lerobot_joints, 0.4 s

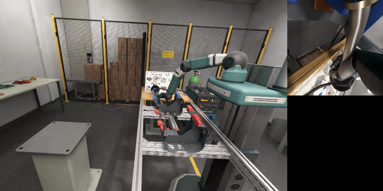R joints 62 94 65 -54 -96, 368 -658 50, -16 -98 -14, 97 -13 -23, 12, tips 14 33 125, 21 54 125, 6 65 128. Torso joints 938. Base. Camera 567 689 517, -2 -94 -34, -100 0 5
{"j1.pos": 62.0, "j2.pos": 94.0, "j3.pos": 64.5, "j4.pos": -54.5, "j5.pos": -95.9, "grip.pos": 12, "thumb_x.pos": 14.3, "thumb_y.pos": 32.7, "thumb_z.pos": 124.6, "index_x.pos": 20.8, "index_y.pos": 54.3, "index_z.pos": 125.5, "middle_x.pos": 5.6, "middle_y.pos": 65.0, "middle_z.pos": 128.4, "t1.pos": 937.6, "forward.pos": 0.0, "left.pos": 0.0, "turn_left.pos": 0.0}

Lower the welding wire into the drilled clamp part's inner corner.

{"j1.pos": 64.0, "j2.pos": 92.2, "j3.pos": 66.0, "j4.pos": -54.9, "j5.pos": -96.2, "grip.pos": 6, "thumb_x.pos": 15.3, "thumb_y.pos": 34.1, "thumb_z.pos": 124.5, "index_x.pos": 20.8, "index_y.pos": 54.5, "index_z.pos": 125.5, "middle_x.pos": 4.0, "middle_y.pos": 55.3, "middle_z.pos": 124.7, "t1.pos": 938.0, "forward.pos": 0.2, "left.pos": 0.0, "turn_left.pos": 0.1}
